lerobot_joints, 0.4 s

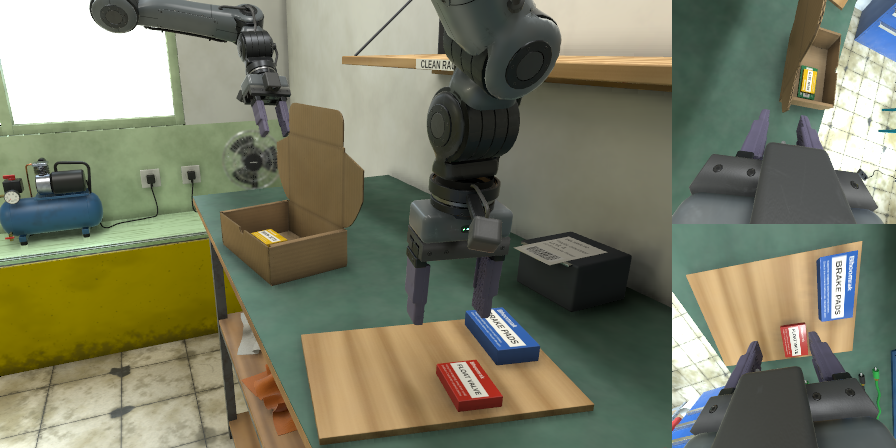R joints -21 62 -23 88 -43 -18 11, 224 -476 101, 3 10 -99, 92 -40 -1, 68. L joints 10 36 -25 91 -80 -18 12, 353 173 210, -10 -57 -81, -99 5 9, 41. Torso joints 704. Base. Camera -169 -836 378, 53 79 -32, 83 -56 -1
{"right_j1.pos": -20.9, "right_j2.pos": 62.4, "right_j3.pos": -22.5, "right_j4.pos": 88.0, "right_j5.pos": -42.8, "right_j6.pos": -18.3, "right_j7.pos": 11.1, "right_grip.pos": 72, "left_j1.pos": 10.1, "left_j2.pos": 35.9, "left_j3.pos": -25.1, "left_j4.pos": 90.7, "left_j5.pos": -80.0, "left_j6.pos": -17.7, "left_j7.pos": 12.1, "left_grip.pos": 44, "t1.pos": 703.8, "forward.pos": 0.0, "left.pos": 0.0, "turn_left.pos": 0.0}

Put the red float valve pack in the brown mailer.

{"right_j1.pos": -21.3, "right_j2.pos": 63.5, "right_j3.pos": -21.5, "right_j4.pos": 83.6, "right_j5.pos": -42.2, "right_j6.pos": -14.3, "right_j7.pos": 10.4, "right_grip.pos": 75, "left_j1.pos": 10.1, "left_j2.pos": 35.9, "left_j3.pos": -25.1, "left_j4.pos": 90.7, "left_j5.pos": -80.0, "left_j6.pos": -17.7, "left_j7.pos": 12.2, "left_grip.pos": 44, "t1.pos": 703.8, "forward.pos": 0.0, "left.pos": 0.0, "turn_left.pos": 0.0}
